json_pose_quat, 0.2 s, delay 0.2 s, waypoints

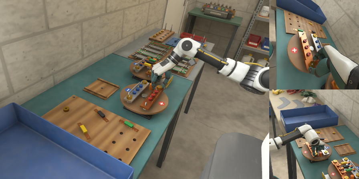R 445 -419 83, 0 0 -100, 68 73 0, 19, tips 16 22 124, 15 69 125, 7 44 70, -10 40 63, -21 39 56. Base. Camera 226 374 598, 33 -76 -56, -88 -46 12
{"arm": {"position": [0.445, -0.419, 0.083], "rotation": [0.001, 0.364, 0.931, -0.002], "gripper": 0.019, "thumb": [0.016, 0.022, 0.124], "index": [0.015, 0.069, 0.125], "middle": [0.007, 0.044, 0.070], "ring": [-0.010, 0.040, 0.063], "little": [-0.021, 0.039, 0.056]}, "base": [0.000, 0.000, 0.000]}

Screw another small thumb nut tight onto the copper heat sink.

{"arm": {"position": [0.439, -0.424, 0.083], "rotation": [0.005, 0.348, 0.937, 0.008], "thumb": [0.015, 0.024, 0.125], "index": [0.015, 0.070, 0.125], "middle": [0.007, 0.045, 0.072], "ring": [-0.010, 0.039, 0.065], "little": [-0.021, 0.039, 0.058]}}
